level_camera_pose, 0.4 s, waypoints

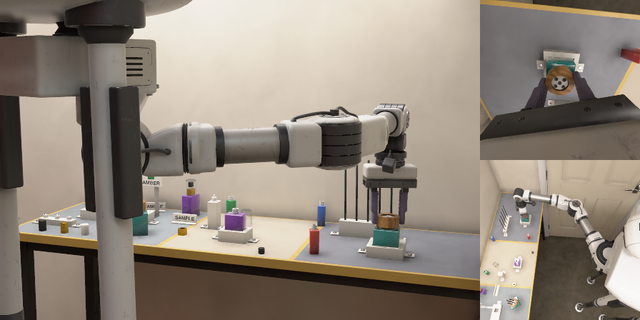R 333 339 1425, 0 100 0, -100 0 2, 49. Base. Camera 422, 0 14 99, 100 0 0
R583585606500600500400500502049 B500500500

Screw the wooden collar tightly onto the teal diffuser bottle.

R583585606500600499400500502064
